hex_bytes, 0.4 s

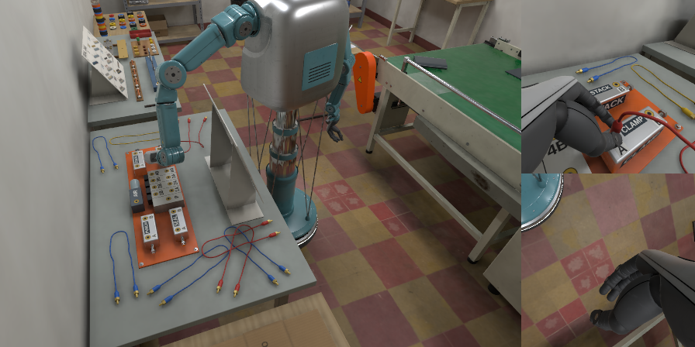R 474 1191 1638, 59 70 -40, -37 67 64, 25, tips 15 27 124, 21 67 125, 4 67 126. L -404 924 1126, 3 68 73, 99 -9 4, 2, tips 13 -34 124, 16 -56 125, 6 -45 63. Base. Camera 1795, 1 67 75, 100 -2 0

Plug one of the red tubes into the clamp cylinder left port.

800800800800800800BC7800800800800800800800800800800800800800800800FFF8097CD7F180C8407E7800800800800800800
